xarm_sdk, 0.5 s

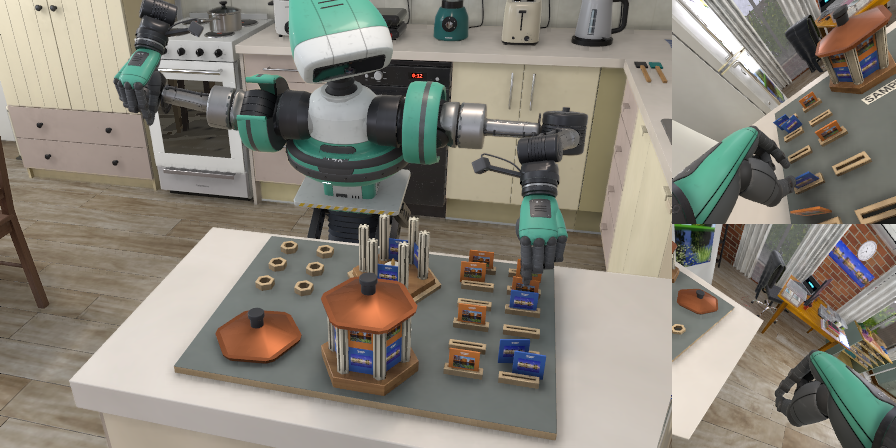R 399 -325 287, 0 0 -100, 99 -12 0, 0, tips 13 40 123, 18 50 125, 6 44 68, -10 41 60, -22 40 55. L 535 455 97, 9 1 -100, -99 -10 -9, 4, tips 15 -33 124, 16 -60 125, 7 -44 74, -10 -40 66, -22 -39 60. Base. Camera 1543 412 718, -85 -25 -47, -27 96 -3
right.set_servo_cartesian([398.6, -324.7, 287.3, -180.0, 0.1, 83.1])
right.set_gripper_position(0)
right.move_thumb(12.8, 39.8, 123.1)
right.move_index(18.5, 50.1, 125.1)
right.move_middle(6.2, 43.8, 67.6)
right.move_ring(-9.7, 40.9, 60.3)
right.move_little(-21.7, 40.3, 54.7)
left.set_servo_cartesian([534.6, 455.0, 97.1, -174.6, 0.3, -84.1])
left.set_gripper_position(34)
left.move_thumb(15.2, -33.2, 124.0)
left.move_index(15.9, -60.3, 125.3)
left.move_middle(6.7, -43.6, 74.1)
left.move_ring(-9.6, -39.9, 65.7)
left.move_little(-21.5, -38.8, 59.6)
base.move(0.0, 0.0, 0.0)

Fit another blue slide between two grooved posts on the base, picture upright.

right.set_servo_cartesian([398.9, -325.2, 287.0, -180.0, 0.1, 83.1])
right.move_thumb(14.6, 42.8, 122.9)
right.move_index(18.8, 47.2, 124.3)
right.move_middle(6.2, 43.8, 67.0)
right.move_ring(-9.8, 41.0, 60.3)
right.move_little(-21.4, 40.2, 54.8)
left.set_servo_cartesian([534.2, 458.3, 87.6, -174.5, 0.1, -84.0])
left.set_gripper_position(31)
left.move_thumb(15.2, -33.8, 124.1)
left.move_middle(6.7, -43.7, 74.2)
left.move_ring(-9.7, -40.0, 65.7)
left.move_little(-20.6, -38.9, 59.5)
